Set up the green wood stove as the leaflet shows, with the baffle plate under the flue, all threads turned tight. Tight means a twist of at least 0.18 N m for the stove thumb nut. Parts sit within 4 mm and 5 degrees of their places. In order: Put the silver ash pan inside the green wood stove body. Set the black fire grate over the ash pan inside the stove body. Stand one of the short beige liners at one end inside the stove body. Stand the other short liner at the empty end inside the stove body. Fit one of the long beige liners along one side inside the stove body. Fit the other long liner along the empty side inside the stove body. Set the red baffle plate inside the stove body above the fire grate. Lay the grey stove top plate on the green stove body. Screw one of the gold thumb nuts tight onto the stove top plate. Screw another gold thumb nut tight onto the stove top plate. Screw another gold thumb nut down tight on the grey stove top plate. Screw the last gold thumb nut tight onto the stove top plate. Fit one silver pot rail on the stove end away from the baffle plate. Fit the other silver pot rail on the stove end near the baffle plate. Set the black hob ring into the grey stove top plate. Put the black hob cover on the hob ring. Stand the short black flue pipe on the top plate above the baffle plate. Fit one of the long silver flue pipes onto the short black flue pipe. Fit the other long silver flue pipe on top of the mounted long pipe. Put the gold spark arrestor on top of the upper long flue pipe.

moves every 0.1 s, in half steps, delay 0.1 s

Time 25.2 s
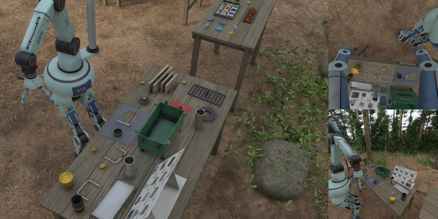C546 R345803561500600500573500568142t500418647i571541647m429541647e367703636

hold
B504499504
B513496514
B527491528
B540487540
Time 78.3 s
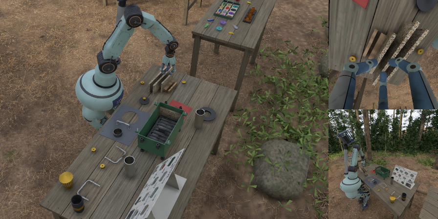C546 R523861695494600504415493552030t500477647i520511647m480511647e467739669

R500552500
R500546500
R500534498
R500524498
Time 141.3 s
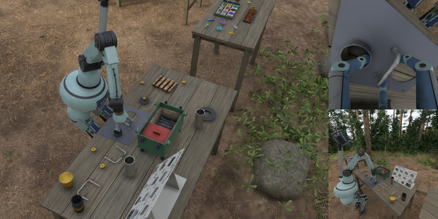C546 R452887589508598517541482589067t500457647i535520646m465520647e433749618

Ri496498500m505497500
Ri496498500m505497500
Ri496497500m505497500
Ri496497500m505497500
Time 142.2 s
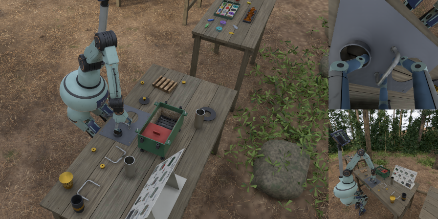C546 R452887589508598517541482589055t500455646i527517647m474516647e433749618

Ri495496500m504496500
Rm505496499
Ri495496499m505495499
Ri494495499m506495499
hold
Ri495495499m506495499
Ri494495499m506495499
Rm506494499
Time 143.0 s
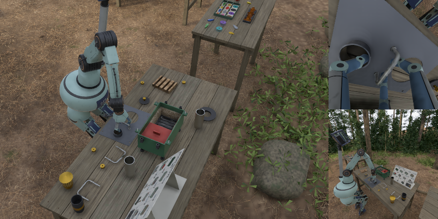C546 R452887590508598517541482589049t500455646i522515648m478515648e433749618

Ri494495499m506494499
Rt500501500i494494499m506494499
Rt500501500m506494499
Ri494494499m507494499
Rt500501500i493494498m507493498
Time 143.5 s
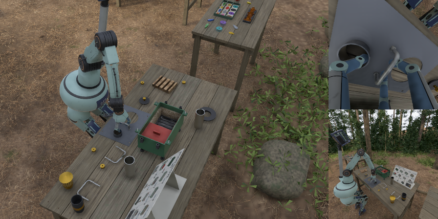C546 R452887590508598516541482589044t500454647i518513648m482513648e433749618

Ri493494498m503496498
Rt500501500i493494498
Rt500501500i494494499
Ri494494499
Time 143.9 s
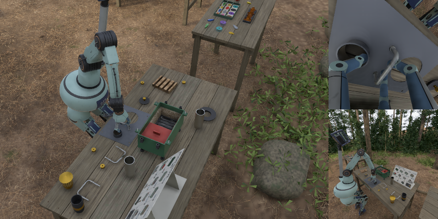C546 R452887589507598516541482589041t500452647i514511648m485511648e433749618

Rt500501500i494493499
Rt500501500i493493498
Rt500501500i492493498
Rt500501500i492493498
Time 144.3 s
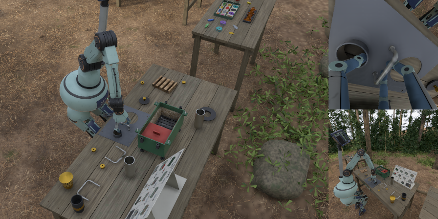C546 R452887589507598516541482589039t500450647i511509649m485510647e433749618

Rt500513499i483487489m515490492
Rt500526494i472480475m527483480
Rt500536489i465476463m534479470
R500496498i470478468m529481474
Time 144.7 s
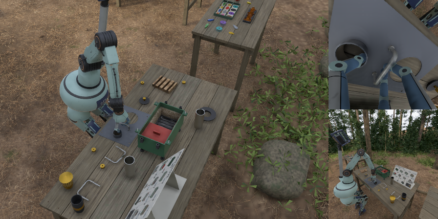C546 R452887589507598516541482589029t500451647i503506645m492507644e433749618

R500490500
R500480500t500535490i471479470
R498470500
R498462500
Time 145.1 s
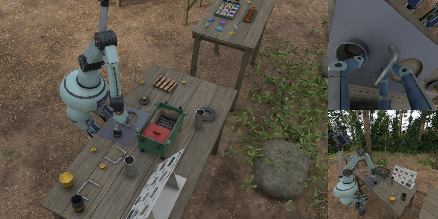C546 R452886589507599515541483589027t500452646i503505644m493506643e433748619

R500448500
R500450500
R500464498
R500480498
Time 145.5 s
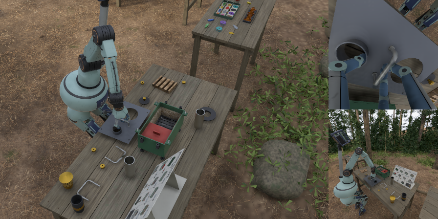C546 R451877589507599516541483589026t500451646i503505644m493506643e430744624

hold
hold
hold
R500472500
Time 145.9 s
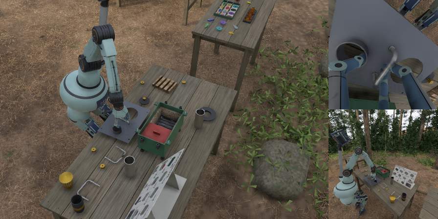C546 R452877589507598516541483589026t500451646i503505644m493506643e429743625

R500450498
R499424496500500500500
R499408492
R500402486
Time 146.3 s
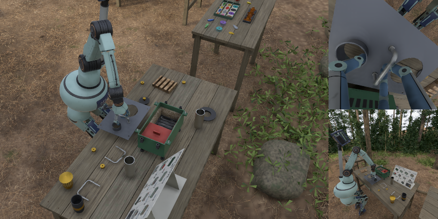C546 R452866588507599515542484590026t500451646i503505644m493506643e426739630

R500402478
R499406471502500500500
R502408464500500500500
R504414452
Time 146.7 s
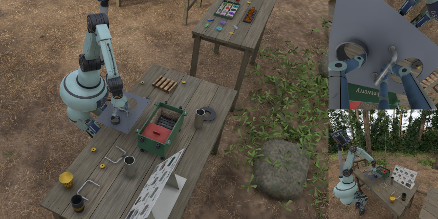C546 R452844582506599514542485590026t500451646i503505644m493506643e420734640

R506424442
R510436433502500500500
R517448428
R535464427500500500500
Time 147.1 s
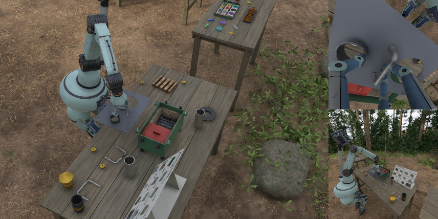C546 R453832570505599514542485590026t500451646i503505644m493506643e420735637

R552476432
R571488452
R584494474
R588494493500500498500
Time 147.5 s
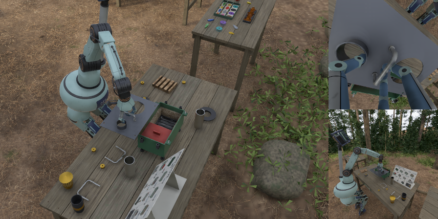C546 R468830558504599513542486590026t500451646i503505644m493506643e428743624

R589494503
R578494509500500498500
R559494510
R537492508
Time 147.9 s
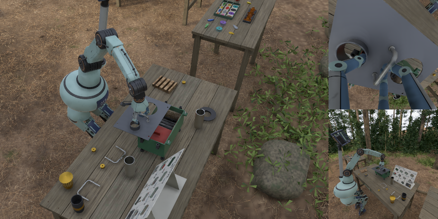C546 R484830559504599513542487590026t500451646i503505644m493506643e434747621

R519492505
R508490501
hold
hold
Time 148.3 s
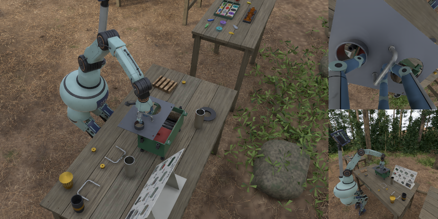C546 R488831559505599512542487590026t500451646i503505644m493506643e436749621

hold
hold
R498490502502500498500
hold
R500490502
R500490502
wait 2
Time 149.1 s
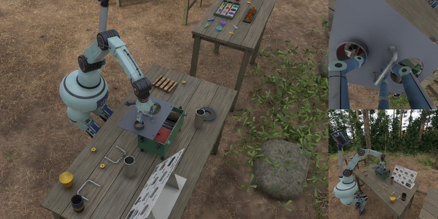C546 R488831559505599513542486590026t500451646i503505644m493506643e436749621

R516494501
R534496502
R550500503
R559502502
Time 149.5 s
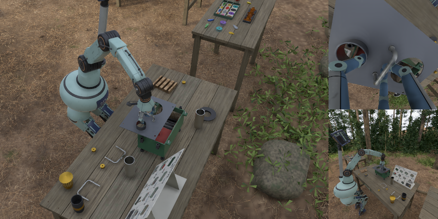C546 R492831560505599513542486590026t500452646i503505644m493506643e438750620

R561502500
R559502500
R551506501
R538510503
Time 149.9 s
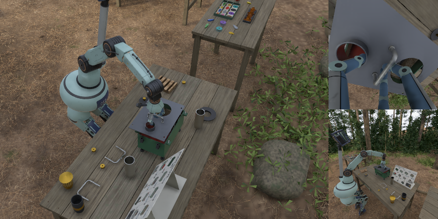C546 R505834560504599513542487590026t500451646i503505644m493506643e445758617

R520516501
R506520501
R498516500
R498510502
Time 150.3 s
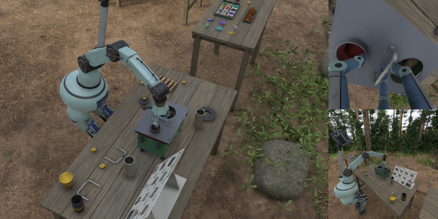C546 R510839560505599513542487590026t500451646i503505644m493506643e449762615

R498510502
R498510500
R498508500
R498502502
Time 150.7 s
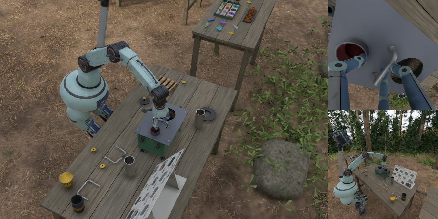C546 R510843560505599513542486590026t500451646i503505644m493506643e449763614

hold
hold
hold
R500502502t500532492i476483477m522486482
Rt500517498i500497496m500499498
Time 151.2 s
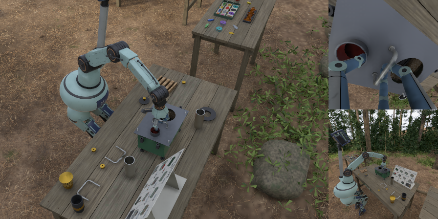C546 R510844560505599512542487590026t500452646i503505644m493506643e449763614

Rt500500501i532515503m470516504
R500502500502500500500t500494500i544522502m464519504
Rt500492500i548523501m456522502
R500502502t500492500i527514499m476513500
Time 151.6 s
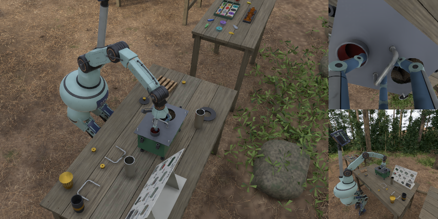C546 R510845560505599513542487590079t500447647i539523647m462522647e450763614

Rt500497500i510505499m490506499
Ri500501500
Rt500502500i498499501m501499500
Rt500501500
R500492500
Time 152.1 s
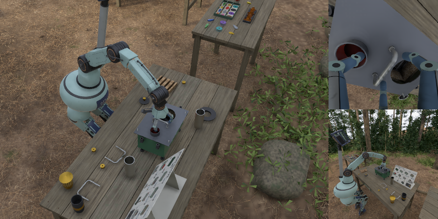C546 R510845560505599513542486590095t500445647i548528647m452528646e450763614

R500478500
R500462500
R500448500
R498440514498494498500
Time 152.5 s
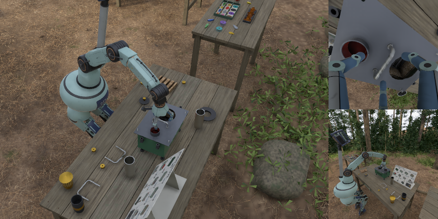C546 R510839560505599513542486590094t500445647i548527647m452527646e449762615

R491434541498482498500
R483450574496470497500
R479478600496462497500
R476502616496458497500
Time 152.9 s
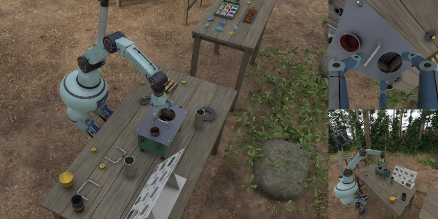C546 R508827571505599511527488596094t500445647i548527647m452527646e445753622

R473514621494456497500
R471518621494456497500
R473518623496456499500
R473518621498458500500
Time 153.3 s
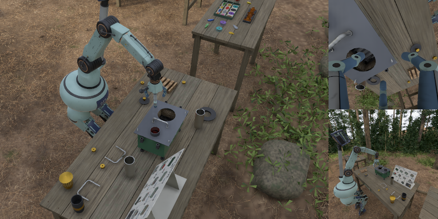C546 R501831600504600508490492599094t500445647i548527647m452527646e433738642

R473518621498458500500
R473518619496458497500
R473518619496456497500
R473518621498458500500
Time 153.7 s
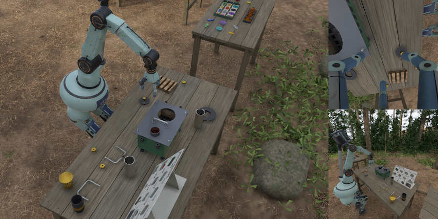C546 R496835623503600506463496593094t500445647i548527647m452527646e425733650

R473518621498458500500
R473518619498458500500
R473518619498456500500
R476520618498458500500
